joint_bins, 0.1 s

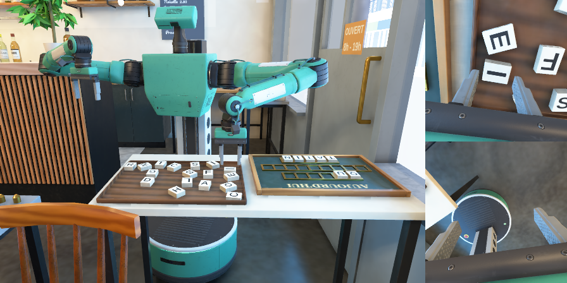R joints 108 70 -84 133 -69 102 -104, 387 -300 254, 0 0 -100, -18 -98 0, 110. L joints 102 68 -115 122 86 -76 65, 469 339 51, 0 0 -100, 19 -98 0, 51. Torso joints 566. Base. Camera 1423 530 429, -92 -25 -30, -26 97 -1

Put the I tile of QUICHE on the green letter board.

128 128 128 128 128 128 128 255 126 128 127 128 125 131 128 118 128 128 128 128
